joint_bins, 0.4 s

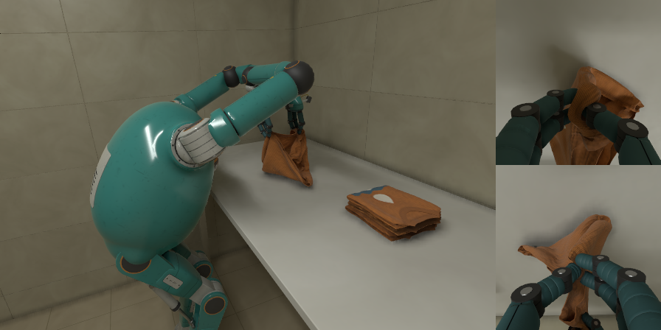R joints 141 40 -79 107 102 -90 8, 424 39 201, 26 -3 -97, 1 100 -3, 0, tips 0 -4 146, 12 5 147, -12 8 148. L joints 139 47 -91 82 -72 85 -27, 568 39 192, 14 -1 -99, -1 -100 1, 0, tips 0 7 146, 12 -6 147, -12 -5 147. Torso joints 374. Base. Camera -102 -993 490, 36 87 -34, 91 -40 -5

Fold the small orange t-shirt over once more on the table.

130 121 127 121 128 125 128 0 128 128 128 128 128 128 128 128 128 126 135 129 133 128 126 127 0 128 128 128 128 128 128 128 128 128 128 128 128 128
